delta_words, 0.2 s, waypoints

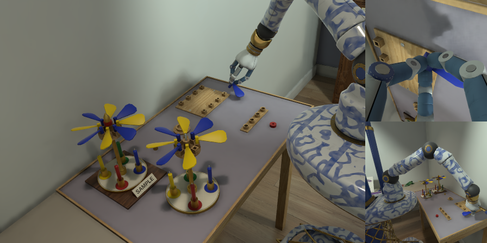R 136 704 1219, -51 86 7, 40 31 -86, 2, tips 0 -6 145, 10 4 146, -9 4 146. Base. Camera 761, -6 59 81, 99 10 0

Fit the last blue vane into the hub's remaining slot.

R up 2 tipaway 0 close 2t500505497i489496495m510495494 B500500500
